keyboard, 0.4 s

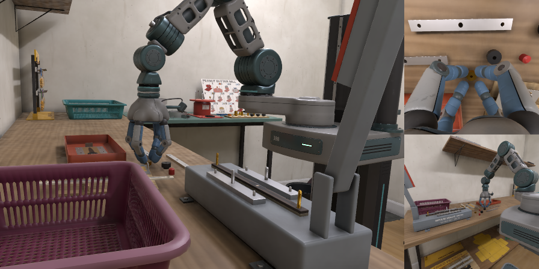R -141 201 899, 0 100 0, -37 0 -93, 24, tips 0 -22 157, 21 0 158, 0 22 157, -21 0 157. Camera 230, 1 15 99, 100 -3 0

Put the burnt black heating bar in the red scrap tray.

> d9 r72 s13 e13 x1
